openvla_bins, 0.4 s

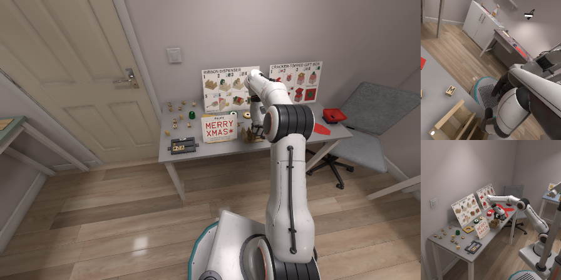R 279 -36 826, -3 65 76, 36 72 -59, 19, tips 24 38 155, 24 95 157, 9 61 106, -14 57 94, -30 55 85. Base. Camera 721, 0 -64 -77

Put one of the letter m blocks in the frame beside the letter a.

196 125 153 129 122 117 36 128 128 128 128 128 128 128 128 128 128 128 128 128 128 128 128 128 128
